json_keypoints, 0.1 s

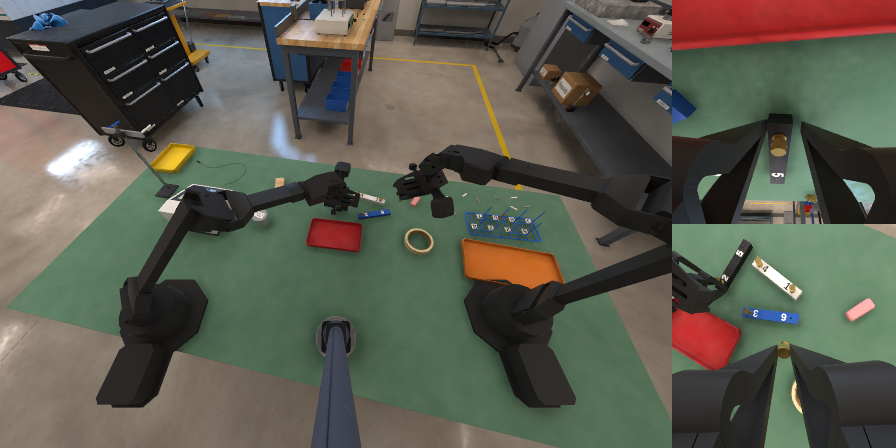R 369 -205 996, 25 22 -94, 38 -92 -12, 11. L 440 -10 865, 33 -9 -94, 27 96 0, 30. Head 0 55. Camera -88 0 1508, 57 0 -82, 0 -100 0
{"right": {"points": [338.1, -232.0, 1109.2, 362.8, -191.3, 998.0, 374.3, -219.6, 994.5]}, "left": {"points": [401.1, 0.6, 978.2, 447.3, 14.2, 865.5, 433.7, -34.3, 865.3]}, "head": [0.000, 0.960]}

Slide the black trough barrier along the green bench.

{"right": {"points": [338.3, -231.8, 1109.5, 363.7, -193.2, 997.9, 373.5, -217.3, 994.9]}, "left": {"points": [401.0, 0.7, 977.6, 444.8, 6.9, 864.7, 435.6, -26.3, 864.5]}}
